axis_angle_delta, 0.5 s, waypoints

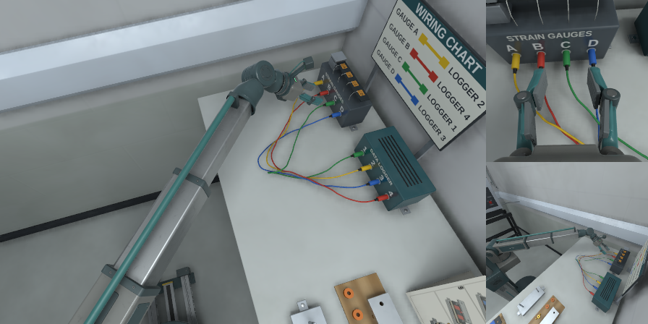R 679 -802 115, -3 -82 -57, -100 3 0, 50. Base. Camera 159 -438 804, 45 -10 -89, -28 -96 -4

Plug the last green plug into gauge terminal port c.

position: 0.0 5.9 4.9; rotation: 0.99 -0.13 0.05 0.5; gripper: 9.6
base: 0.0 0.0 -0.1
